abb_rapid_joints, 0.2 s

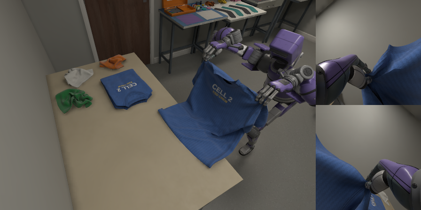R joints 147 57 -68 120 -128 81 -120, 590 -191 1105, 61 0 -79, 79 0 61, 0, tips 16 47 121, 19 58 126, 3 54 124, -13 50 122. L joints 144 56 -64 119 51 -82 58, 590 193 1106, 61 0 -79, -79 0 -61, 0, tips 16 -47 121, 24 -58 126, 4 -54 124, -13 -49 121. Torso joints 220. Base. Camera 1303 479 1697, -34 -59 -73, -88 48 2
T_ROB_R: MoveAbsJ [146.7,56.7,-67.9,119.6,-128.4,80.9,-120.0], vmax, fine, tool0;
T_ROB_R: g_MoveTo 0.0;
T_ROB_R: Set_thumb [15.9,47.0,121.3];
T_ROB_R: Set_index [19.1,58.4,125.7];
T_ROB_R: Set_middle [3.4,54.2,124.3];
T_ROB_R: Set_ring [-12.8,50.1,121.7];
T_ROB_L: MoveAbsJ [143.7,56.2,-64.2,119.5,50.9,-82.4,58.3], vmax, fine, tool0;
T_ROB_L: g_MoveTo 0.0;
T_ROB_L: Set_thumb [16.4,-47.0,121.2];
T_ROB_L: Set_index [24.0,-58.1,126.1];
T_ROB_L: Set_middle [4.1,-53.8,124.3];
T_ROB_L: Set_ring [-12.9,-49.2,121.2];
Set_torso [220.0];
Set_base [0.0,0.0,0.0];

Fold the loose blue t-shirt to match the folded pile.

T_ROB_R: MoveAbsJ [144.9,57.7,-68.8,121.1,-127.3,81.4,-119.4], vmax, fine, tool0;
T_ROB_R: Set_thumb [19.9,75.0,104.2];
T_ROB_R: Set_index [19.9,33.6,114.5];
T_ROB_R: Set_middle [4.5,44.7,119.3];
T_ROB_R: Set_ring [-12.0,50.4,121.7];
T_ROB_L: MoveAbsJ [143.5,57.6,-67.0,121.3,52.2,-82.2,60.0], vmax, fine, tool0;
T_ROB_L: Set_thumb [20.4,-75.2,104.3];
T_ROB_L: Set_index [19.0,-33.2,114.1];
T_ROB_L: Set_middle [4.9,-44.6,119.6];
T_ROB_L: Set_ring [-12.9,-49.1,121.2];
Set_torso [217.9];
Set_base [0.1,0.0,0.0];
